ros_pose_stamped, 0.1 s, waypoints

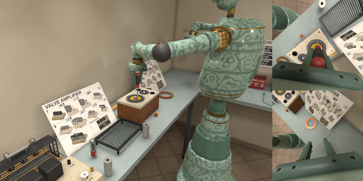R 405 -391 393, 24 38 -89, 83 -55 -1, 40. L 454 330 291, 1 0 -100, 75 66 0, 29. Base. Camera -181 1318 735, 50 -77 -40, -84 -55 0
right_pose: {position: {x: 0.4046, y: -0.3905, z: 0.3933}, orientation: {x: -0.859, y: -0.458, z: -0.200, w: 0.113}}
right_gripper: {position: 0.0396}
left_pose: {position: {x: 0.4535, y: 0.3296, z: 0.2915}, orientation: {x: 0.410, y: 0.912, z: 0.000, w: 0.003}}
left_gripper: {position: 0.0287}
base: {forward: 0.0000, left: 0.0000, turn_left: 0.000}

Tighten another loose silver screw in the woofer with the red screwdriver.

right_pose: {position: {x: 0.4041, y: -0.3906, z: 0.3930}, orientation: {x: -0.861, y: -0.454, z: -0.201, w: 0.112}}
left_pose: {position: {x: 0.4528, y: 0.3292, z: 0.2901}, orientation: {x: 0.788, y: 0.616, z: 0.003, w: 0.002}}
left_gripper: {position: 0.0005}
base: {forward: 0.0000, left: 0.0003, turn_left: 0.000}
